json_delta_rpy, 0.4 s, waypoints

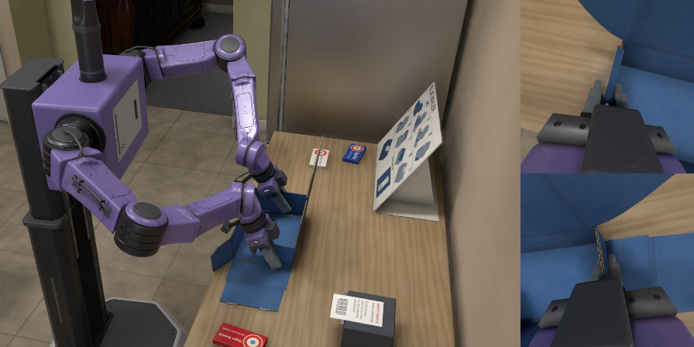R 544 -152 19, 44 -2 -90, -4 -100 0, 7. L 549 90 32, 50 13 -86, 1 -99 -15, 24. Base. Camera 623 -1311 1031, -9 84 -54, 99 13 3

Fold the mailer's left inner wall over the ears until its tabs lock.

{"right": {"position": {"x": 0.2, "y": -1.3, "z": -3.6}, "rotation": {"roll": 0.0, "pitch": 0.7, "yaw": -0.2}, "grip": 0.00}, "left": {"position": {"x": 1.4, "y": 2.4, "z": -20.8}, "rotation": {"roll": 1.2, "pitch": 0.1, "yaw": 1.1}, "grip": 0.18}}
